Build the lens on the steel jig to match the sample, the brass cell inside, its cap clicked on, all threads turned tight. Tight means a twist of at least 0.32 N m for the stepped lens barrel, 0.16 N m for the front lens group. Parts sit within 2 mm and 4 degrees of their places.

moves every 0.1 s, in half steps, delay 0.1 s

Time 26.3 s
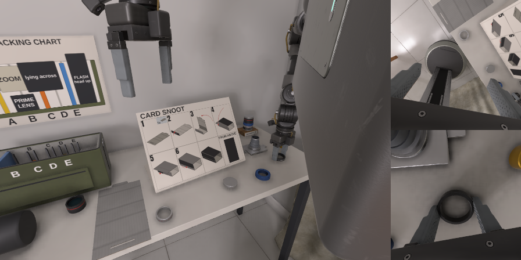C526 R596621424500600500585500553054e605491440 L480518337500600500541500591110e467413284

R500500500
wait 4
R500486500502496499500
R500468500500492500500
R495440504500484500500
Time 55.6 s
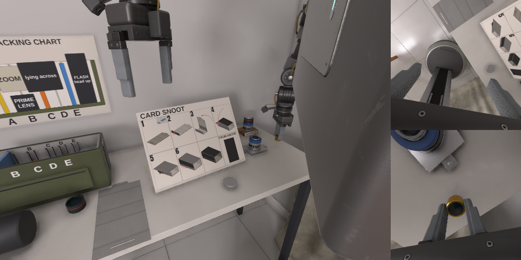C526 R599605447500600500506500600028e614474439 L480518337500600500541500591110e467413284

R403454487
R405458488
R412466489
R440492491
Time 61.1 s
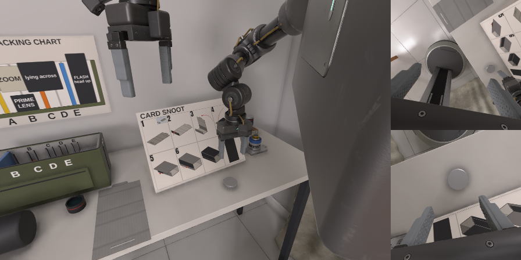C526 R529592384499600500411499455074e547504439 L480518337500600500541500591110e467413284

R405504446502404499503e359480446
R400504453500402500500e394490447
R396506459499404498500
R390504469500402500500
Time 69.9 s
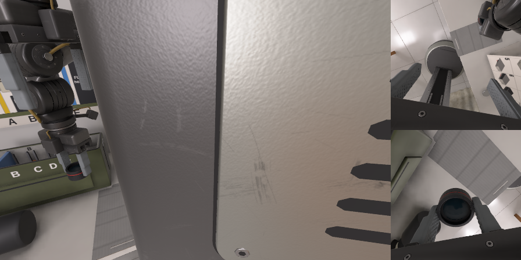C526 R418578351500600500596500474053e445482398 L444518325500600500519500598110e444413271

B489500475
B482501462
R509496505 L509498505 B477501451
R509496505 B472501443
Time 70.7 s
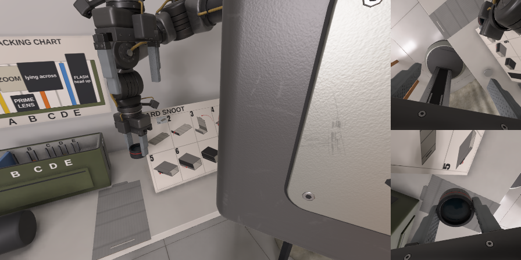C526 R461578378500600500583500445053e501482415 L478519346500600500549500587110e460413295

B467502427
B469502431
B472502438
B477501449
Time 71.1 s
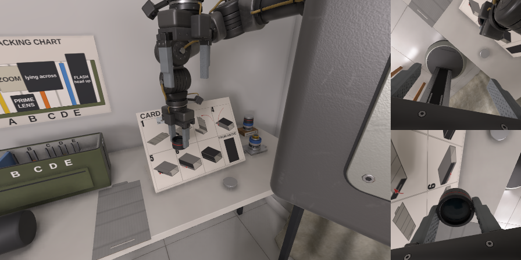C526 R494578388499600500570500429053e539482416 L503518353500600500566500575110e475413306

B482501461
B488500473
R493502499 B494500485
R493502499 L493502499
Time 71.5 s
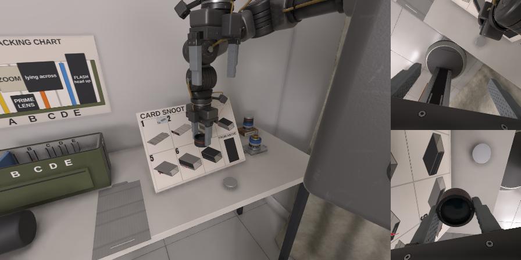C526 R506578389499600500564500423053e555482413 L514518353500600500572500570110e482413309

hold
hold
hold
hold
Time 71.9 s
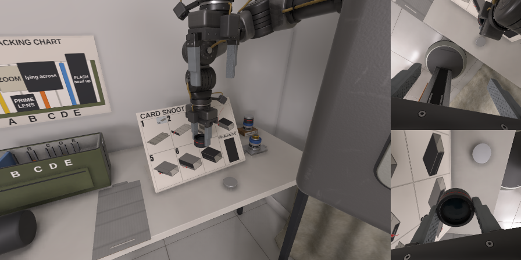C526 R506579389500600500564500423053e555482413 L513519354500600500572500569110e481413310

hold
hold
L498500501
hold
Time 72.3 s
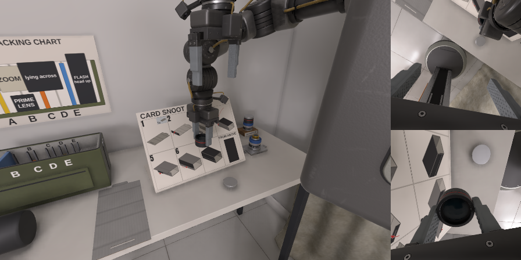C526 R506578389500600500564500423053e555482413 L513519354500600500572500569110e481413310

hold
R517500503
R534504506
R564508513
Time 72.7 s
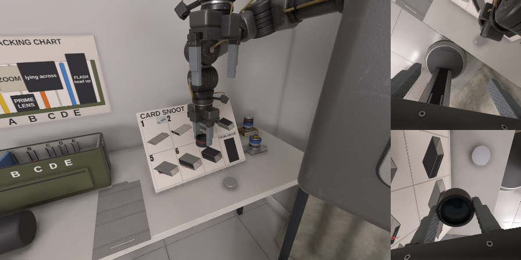C526 R509579390500600500564500423053e557482415 L513519354500600500572500569110e481413310

R589512519
R606512522
R609514523
R611514528
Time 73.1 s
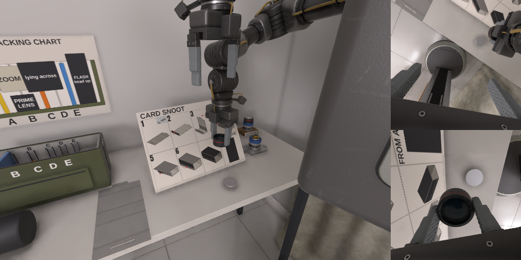C526 R529581394499600500564501423053e574484423 L513519354500600500572500569110e481413310

R608514535
R601514544
R594516557e604496517
R585516570
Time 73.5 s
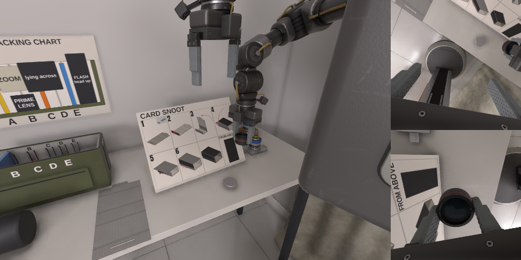C526 R549584403500600500564500423053e596484427 L513519354500600500572500569110e481414310

R577516581
R565514589
R555514596
R549514601
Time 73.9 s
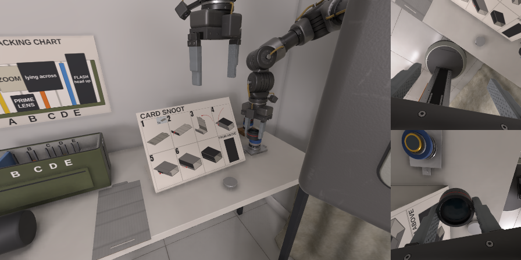C526 R563588420500600500564500423053e613484428 L513519354500600500572500569110e481414310

R545514603
R543518599
R538522588e506502499
R527528560
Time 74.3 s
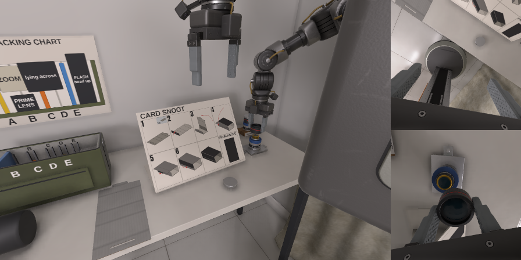C526 R572592440500600499564500423053e619484427 L513519354500600500572500569110e481413310

R509530529
R501522506
hold
hold
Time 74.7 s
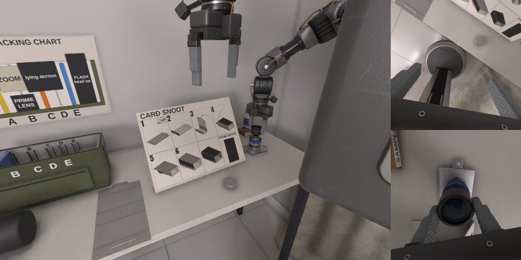C526 R574596444500600500564500423053e617486427 L513519354500600500572500569110e481413310

hold
hold
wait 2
R501498497
hold
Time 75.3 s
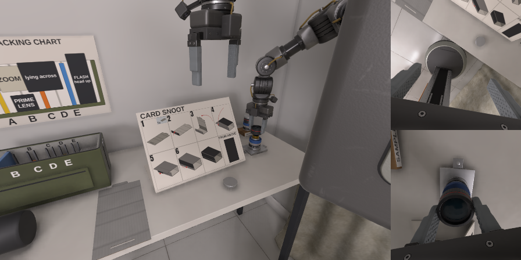C526 R574596444500600500564500423053e617486427 L513519354500600500572500569110e481413310

hold
hold
R497510499
R496522497
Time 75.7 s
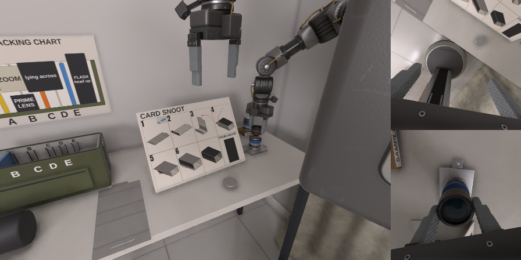C526 R574597444500600500564500423053e617486427 L513519354500600500572500569110e481413310

R496526495
R498520496
R500514500
R501512502
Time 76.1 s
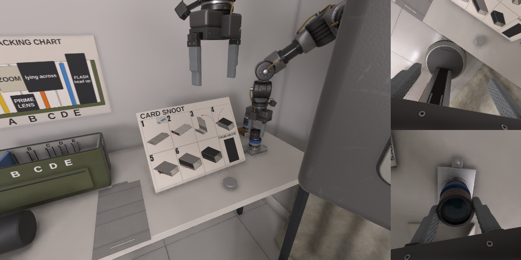C526 R573601443500600500564500423053e615489427 L513519354500600500572500569110e481413310

R503508501
hold
R500502500
R496502500
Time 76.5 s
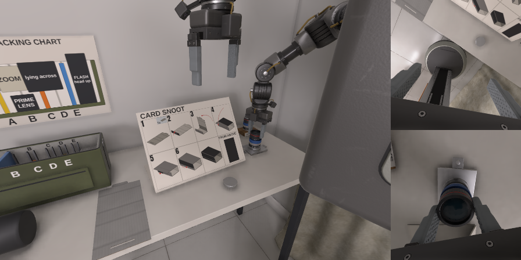C526 R573602443500600500564500423053e615490427 L513519354500600500572500569110e481413310

R498502496
R499504494
R501504497
hold
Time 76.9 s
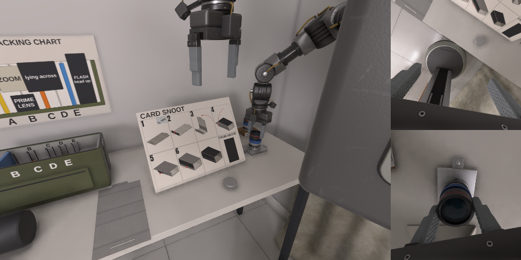C526 R573603443500600500564500423053e615490427 L513519354500600500572500569110e481413310

R499502498
hold
hold
hold
R500502500500544500500
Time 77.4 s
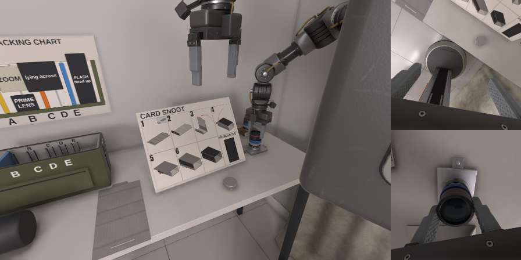C526 R573603443500600500564500423053e614490427 L513519354500600500572500569110e481413310

R500502500500590500500
R500502500498616501500
R500502500498616501500
R500502500500616500500
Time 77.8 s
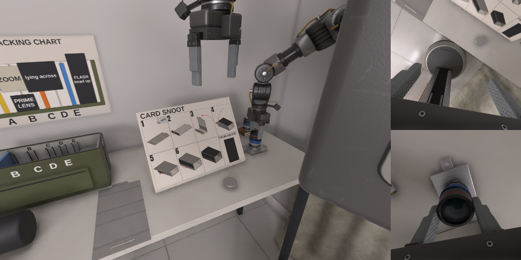C526 R573603444500600500510500401053e617494426 L513519354500600500572500569110e481413310

R502502499500618500500
R502502499498616501500
R502502499498618501500e507512497
R502502499498618501500
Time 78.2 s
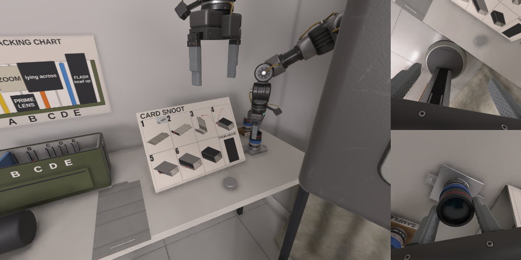C526 R573603444500600500435500424053e619497425 L513519354500600500572500569110e481413310

R501502497498618501500
R501502497498616501500
R501502497498616501500
R501502497500618500500
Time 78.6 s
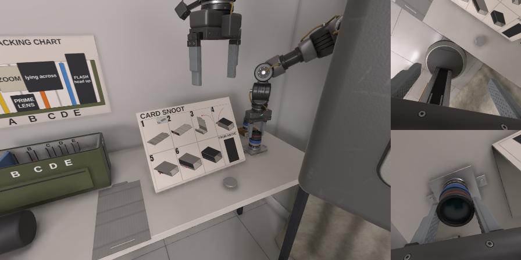C526 R574603444500600500400500495053e620500424 L513519354500600500572500569110e481413310

R501502497500616500500
R500502496501618502500
R500502496501618502500e508514494
R500502496499618503500
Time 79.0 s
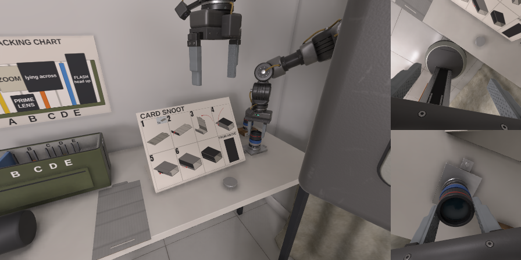C526 R574603444500600500427500568053e622503422 L513519354500600500572500569110e481413310

R500502496501618502500
R500502496500616500500
R498502496500618500500
R498502496500618500500e505512496
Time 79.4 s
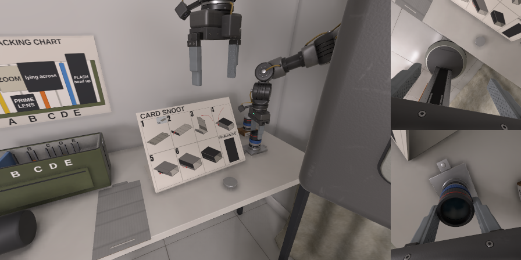C526 R574603444500600500499500600053e623506421 L513519354500600500572500569110e481413310

R498502496500618500500
R498502496500616500500
R496502497500616500500
R496502497500618500500
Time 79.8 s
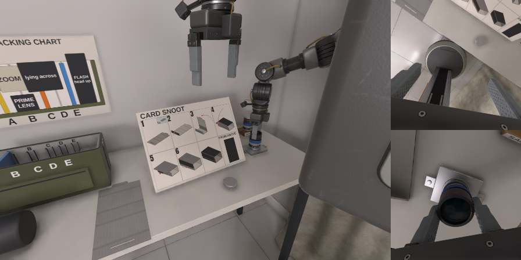C526 R574603443500600500572500569053e624509420 L513519354500600500572500569110e481414310

R497502499500612500510
R497502499500572500500
R499502498500530500500
hold
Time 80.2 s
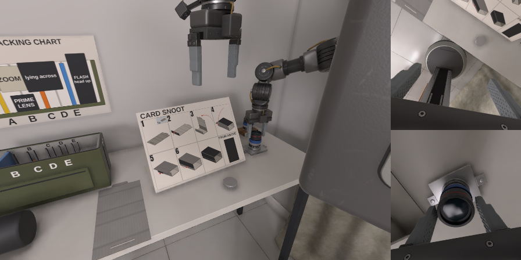C526 R574603443500600500599500514063e624512419 L513519354500600500572500569110e481414310

R500498500500494500500
R500498500500458500500
R500500500500418500500e496484506
R500500500500394500500
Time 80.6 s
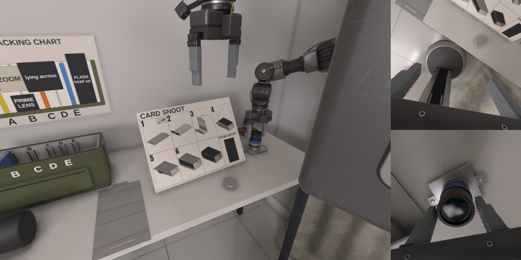C526 R574603443500600500595500532063e623510419 L513519354500600500572500569110e481413310

R500498500500390500500
R502500499500390500500
R501500502500388500500
R501500502500390500500
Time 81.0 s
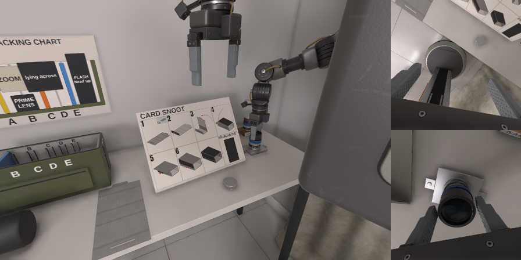C526 R574603443500600500546500589063e623508420 L513519354500600500572500569110e481413310

R500498500500390500500
R500498500500390500500e497480508
R500498500500388500500
R501498502500390500500
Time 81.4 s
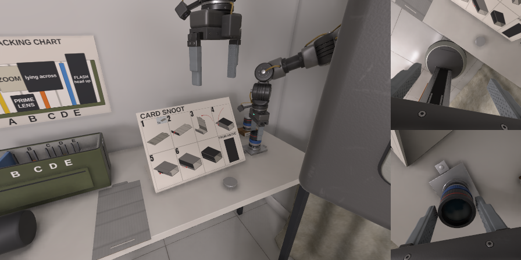C526 R574603443500600500471500596063e622504422 L513519354500600500572500569110e481414310

R500500500501392502500
R500500500501390502500
R499500498500392500500
R497498499500390500500
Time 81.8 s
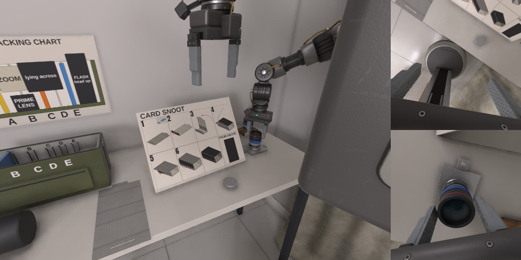C526 R574603443500600500412500548063e621502423 L513519354500600500572500569110e481413310

R498498501500390500500e490480507
R500500500500388500500
R499500498500392500500
R499500498501390502500
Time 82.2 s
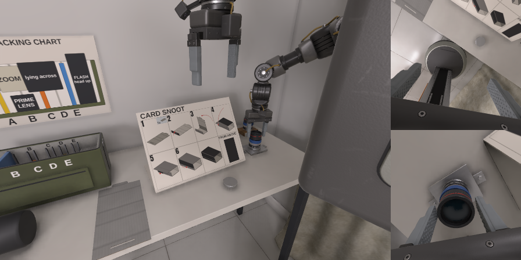C526 R573603443500600499404500473063e619499424 L513519354500600500572500569110e481413310

R500498500501390502500
R502498499500388500500
R500500500500392500500
R499500498500392500500e489480505
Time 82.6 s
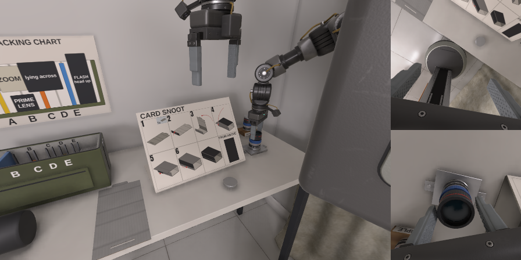C526 R574603443500600500449500414063e618496425 L513519354500600500572500569110e481413310

R500500500500396500460
R500498500501430502460
R500500500501472502460
R502500499500496500460
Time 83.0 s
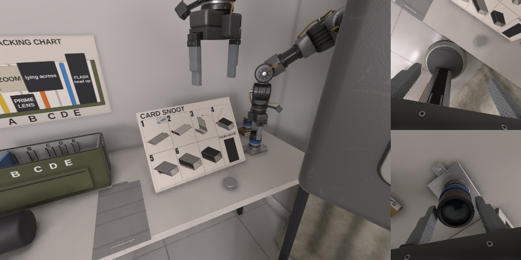C526 R573603444500600500506500400053e617493426 L513519354500600500572500569110e481413310

R501500497500500500490
R501500497500500500490
R501500497500508500490
R501500497500544500500
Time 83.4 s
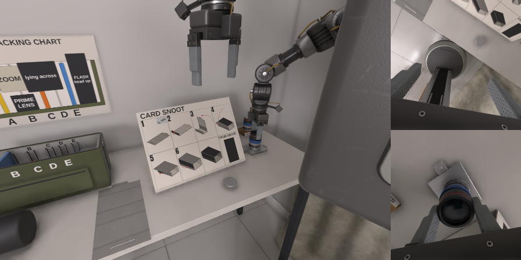C526 R573603444500600500505500400053e617493426 L513519354500600500572500569110e481413310

R501500497500584500500
R501500497500606500500
R501500497499612498500
R501500497499612498500
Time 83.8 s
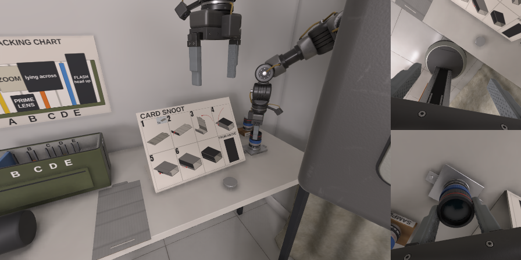C526 R573603444500600500444500417053e619496425 L513519354500600500572500569110e481413310

R501500497500612500500
R501500497500612500500e507508497
R501500497498612501500
R501500497498610501500
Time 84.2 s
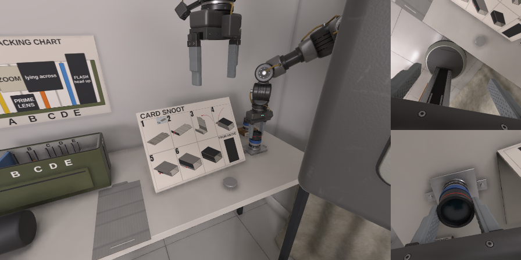C526 R574603444500600500402500480053e620499424 L513519354500600500572500569110e481413310

R499500498498612501500
R499500498498614501500
R498500496498610501500
R499500498498610501500
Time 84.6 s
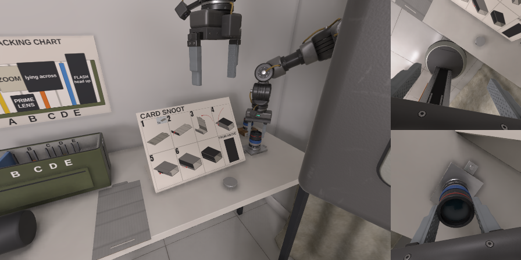C526 R574603444500600500417500555053e621502423 L513519354500600500572500569110e481413310

R499500498498610501500
R499500498498612501500
R499500498498610501500e505510496
R499500498498610501500
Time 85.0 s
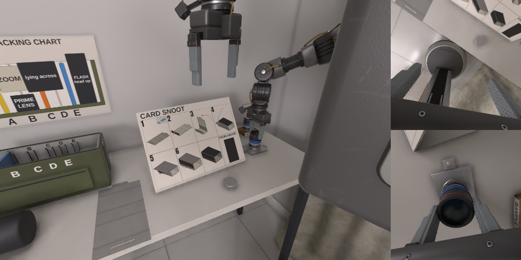C526 R574603444500600500478500598053e622505422 L513519354500600500572500569110e481413310

R499500498498610501500
R499500498501610502500
R499500498501612502500
R499500498498610501500
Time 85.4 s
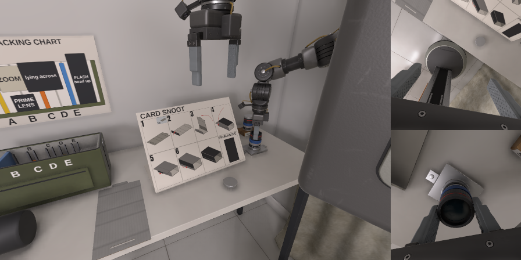C526 R574603443500600500552500585053e623508420 L513519354500600500572500569110e481414310

R499500498500612500500e502510495
R499500498501610502500
R499500498501604502500
R499500498500566500500
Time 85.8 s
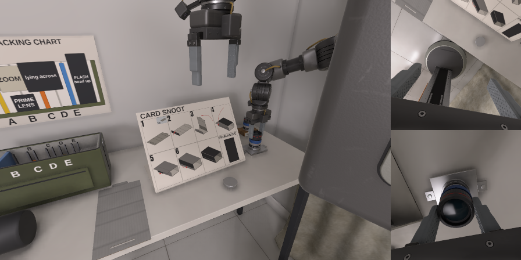C526 R574603443500600500597500525053e623511419 L513519354500600500572500569110e481413310

R499500498500528500500
hold
hold
R499500498500498500510
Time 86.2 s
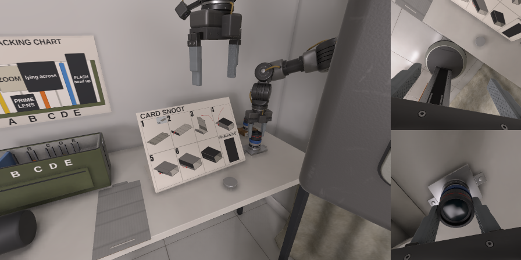C526 R574603443500600500599500513053e623511419 L513519354500600500572500569110e481413310

hold
hold
hold
R500498500500494500500
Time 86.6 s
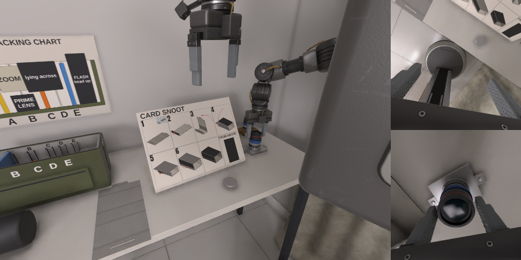C526 R574603443500600500599500514063e623511419 L513519354500600500572500569110e481413310

R500498500500458500500
R500498500500418500500
R500500500500394500500
R500500500501390502500
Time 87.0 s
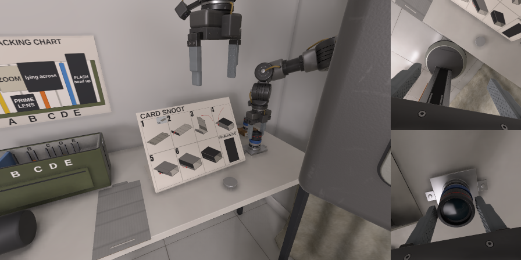C526 R574603443500600500582500557063e623510420 L513519354500600500572500569110e481413310

R500500500501388502500e498478510
R502500499500390500500
R500498500500390500500
R500498500500390500500
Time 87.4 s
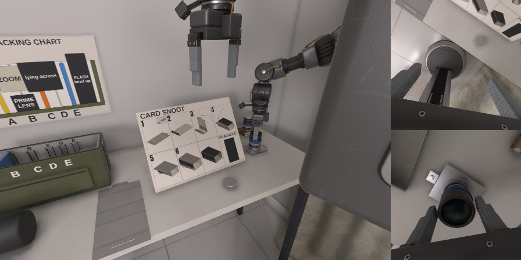C526 R574603443500600500519500598063e623506421 L513519354500600500572500569110e481413310

R500498500500390500500
R500498500502388499500
R500500500500388500500
R500500500500390500500
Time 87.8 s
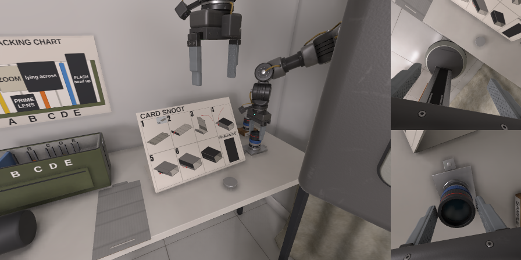C526 R574603443500600500445500583063e622504422 L513519354500600500572500569110e481413310

R500500500500392500500
R499498498501388502500
R499498498501388502500e495480507
R500498500500390500500
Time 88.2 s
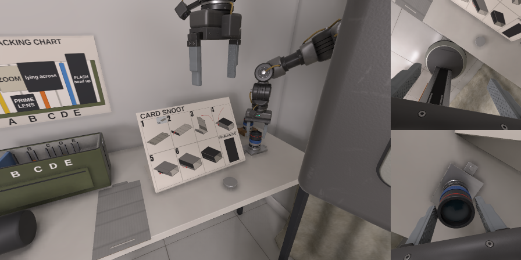C526 R574603443500600500402500521063e621501423 L513519354500600500572500569110e481413310

R500500500500390500500
R500500500500392500500
R500500500501390502500
R500500500501390502500
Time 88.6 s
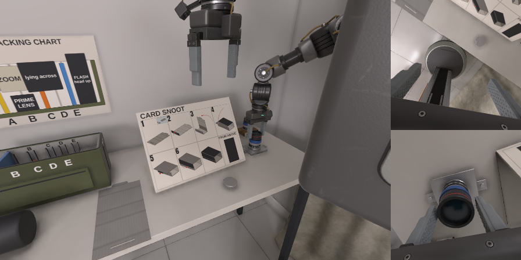C526 R573603443500600500415500447063e619498424 L513519354500600500572500569110e481413310

R502498499502390499500
R499498498502390499500e486482507
R497498499500390500500
R500500500500396500500
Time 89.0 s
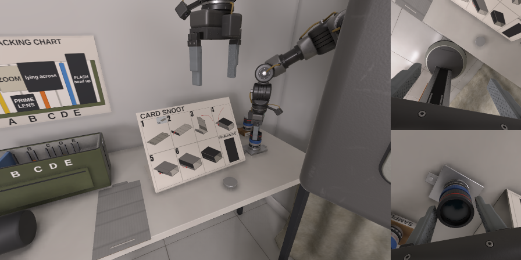C526 R573603443500600500476500403063e617495425 L513519354500600500572500569110e481413310

R500500500500432500500
hold
R500500500500496500500
R502500499500500500460
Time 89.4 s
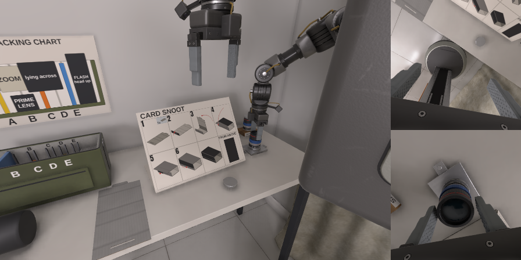C526 R574603443500600500506500400063e617494426 L513519354500600500572500569110e481413310

R499500498500500500460
R499500498500500500460
R499500498500500500460
R499500498500508500490
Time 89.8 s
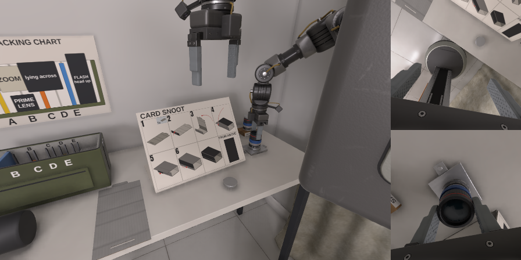C526 R574603444500600500506500400053e617494426 L513519354500600500572500569110e481413310

R499500498500544500490
R499500498500582500490
R499500498500604500500
R499500498500610500500
